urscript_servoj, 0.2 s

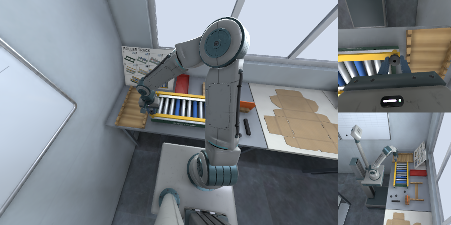R joints -9 36 49 118 -39 44 -100, 352 322 122, 0 0 -100, -5 100 0, 29. Torso joints 555. Base. Camera -9 160 731, 52 7 -85, 14 -99 0
servoj([-0.1549, 0.6226, 0.8499, 2.0671, -0.6886, 0.7600, -1.7495])
rq_move(188)
set_torso([0.555])
set_base([0.000, 0.000, 0.0000])

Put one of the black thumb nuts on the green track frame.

servoj([-0.1647, 0.6323, 0.8361, 2.0709, -0.7020, 0.7462, -1.7392])
rq_move(255)
set_base([0.000, 0.000, 0.0002])
